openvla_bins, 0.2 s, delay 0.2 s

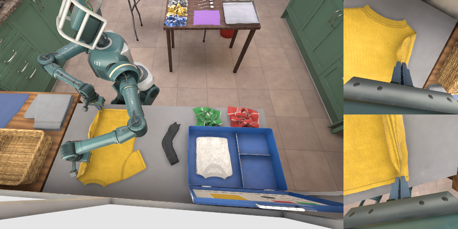R -490 -42 1051, -8 45 89, -100 -9 -4, 2. L -480 245 838, -22 43 87, -97 -14 -17, 3. Base. Camera 1725, -5 -46 -89

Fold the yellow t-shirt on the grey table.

134 130 130 129 124 130 4 144 132 134 128 121 132 2 128 128 128
